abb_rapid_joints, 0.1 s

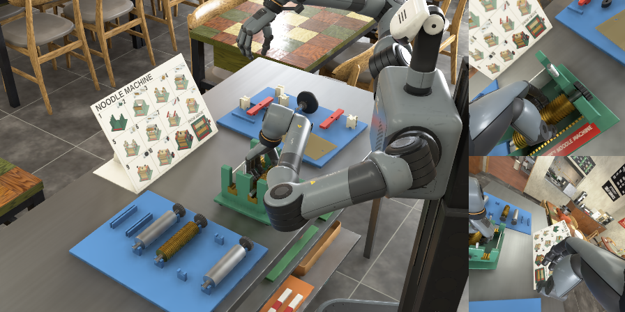R joints 136 122 -114 125 110 -69 -2, 469 -357 345, 0 -1 -100, 86 51 -1, 31, tips 17 23 123, 26 71 125, 6 71 125, -15 71 121. L joints 67 32 -75 119 57 -87 70, 408 -80 81, -32 19 -93, -82 44 37, 33, tips 16 -23 123, 26 -72 125, 6 -73 125, -15 -73 121. Torso joints 638. Base. Camera 376 1322 1172, 8 -80 -59, -100 -10 0
T_ROB_R: MoveAbsJ [135.7,122.2,-113.5,124.9,110.5,-69.4,-2.1], vmax, fine, tool0;
T_ROB_R: g_MoveTo 31.1;
T_ROB_R: Set_thumb [16.8,23.0,123.5];
T_ROB_R: Set_index [25.7,70.7,125.2];
T_ROB_R: Set_middle [5.6,70.7,124.8];
T_ROB_R: Set_ring [-14.7,70.7,121.0];
T_ROB_L: MoveAbsJ [67.2,32.0,-74.8,119.4,57.2,-86.8,70.0], vmax, fine, tool0;
T_ROB_L: g_MoveTo 33.4;
T_ROB_L: Set_thumb [16.3,-22.6,123.4];
T_ROB_L: Set_index [25.8,-72.1,124.7];
T_ROB_L: Set_middle [5.6,-72.8,124.8];
T_ROB_L: Set_ring [-14.9,-73.2,121.1];
Set_torso [638.3];
Set_base [0.0,0.0,0.0];

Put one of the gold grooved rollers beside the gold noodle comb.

T_ROB_R: MoveAbsJ [135.7,122.3,-113.4,125.1,110.4,-69.5,-2.1], vmax, fine, tool0;
T_ROB_R: g_MoveTo 31.3;
T_ROB_R: Set_thumb [16.7,23.1,123.5];
T_ROB_R: Set_index [26.0,69.8,125.2];
T_ROB_R: Set_middle [5.6,70.1,124.7];
T_ROB_R: Set_ring [-14.9,71.5,121.4];
T_ROB_L: MoveAbsJ [67.2,32.1,-74.8,119.7,57.2,-87.0,70.2], vmax, fine, tool0;
T_ROB_L: g_MoveTo 36.5;
T_ROB_L: Set_thumb [16.4,-20.4,123.4];
T_ROB_L: Set_index [25.8,-74.4,124.8];
T_ROB_L: Set_middle [5.6,-75.0,124.9];
T_ROB_L: Set_ring [-14.9,-75.3,121.2];
